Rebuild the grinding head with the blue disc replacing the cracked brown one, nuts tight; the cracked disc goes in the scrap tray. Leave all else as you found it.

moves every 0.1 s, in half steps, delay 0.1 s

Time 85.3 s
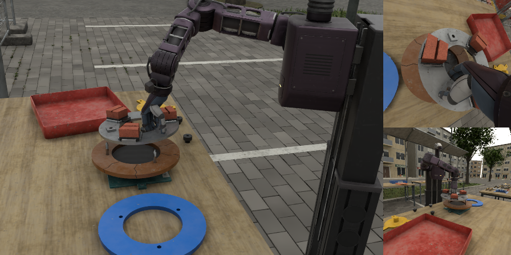C524 R482623517537589475426545550031t513523603i517570605m503565606r489571602l477574591e509549573

R536492603506466507500e538476595
R537492601506464507500e545480593
R537490601506464507500e554482593
R536490598506464505500e560488589
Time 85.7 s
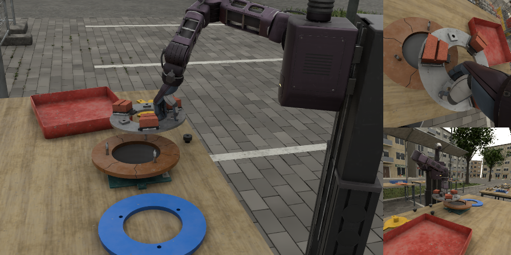C524 R490623540541590485415544529031t513523603i517570605m503565606r489571602l477574591e517546594

R535490600506464507500e568490587
R536492598506466507500e574494583
R537490601506464507500e585508583
R536492598503464508500
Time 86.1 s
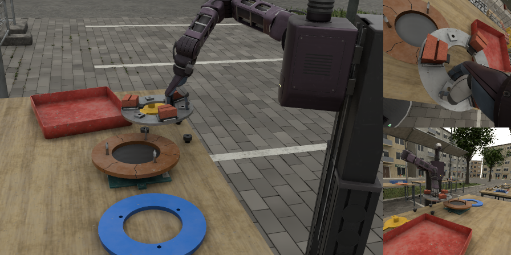C524 R498623562543590497410544507031t512523603i517569605m503565606r489571602l477574591e531545612

R536496598503464508500e599532572
R536506594503466508500e600538564
R529536575503472508500e572540540
R518566552503480508500e541546521
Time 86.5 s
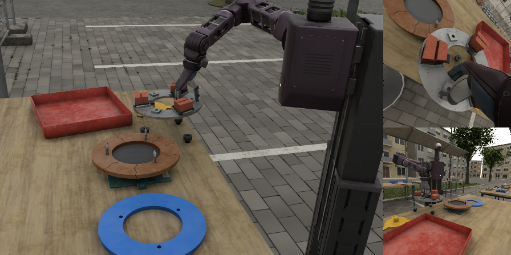C524 R505626584542590508411543485031t512523603i517569605m503565606r489571602l477574591e550551627

R510584527e513552510
R501582507
R502566496
R502542496
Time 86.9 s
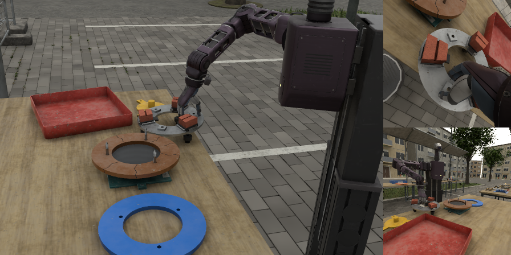C524 R507644589542590512412544480031t512523604i517569605m503565606r489571602l477574591e553561629

R502522496498500508500
R502514496
R501506498t504538479i501475494l497496501
R501500498500500504500
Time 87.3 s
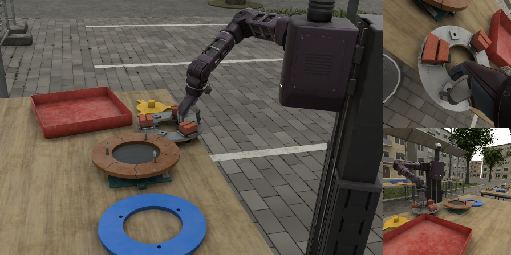C524 R507650589540591512412542479030t512523604i517567605m503563605r489570602l477574591e551564628

hold
hold
R499504497496500500500t501522492i500488498m500494498r500498500l499498500
R496504498t500501500i499500500m500500501r500501500l499500500
